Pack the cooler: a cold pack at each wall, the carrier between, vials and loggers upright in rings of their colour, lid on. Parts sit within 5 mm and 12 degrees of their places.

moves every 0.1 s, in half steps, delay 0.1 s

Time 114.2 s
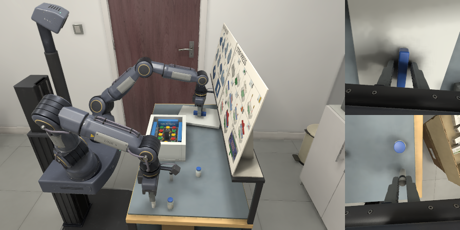C532 R478682395499600500493500400013e406594405 L538688549500600500472500404033e461612550

R500490508
R502476525
R506462551
R508454576
R509452587
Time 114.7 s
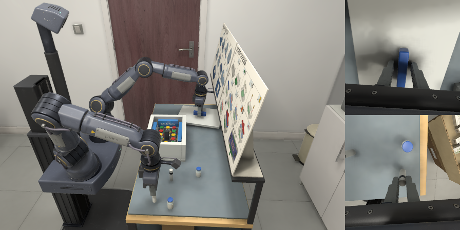C532 R479677403500600500493500400013e405593408 L538688549500600500472500404033e461612550

R509452595
R508454593
R510456593
R509456595
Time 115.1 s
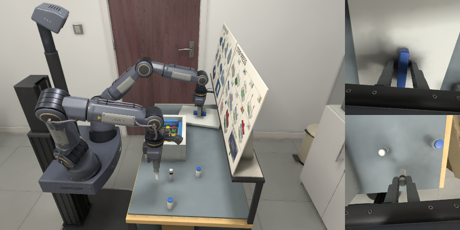C532 R482666423499600500493500400013e407591411 L538688549500600500472500404033e461612550

R509456595500500500500
R509456595
R509460597
R509468597e549510518
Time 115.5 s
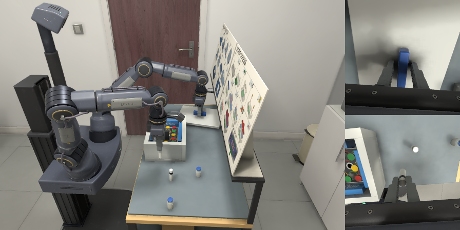C532 R484657444499600500493500400013e413592415 L538688549500600500472500404033e461612550

R510476599
R512494600
R510514599
R509538589
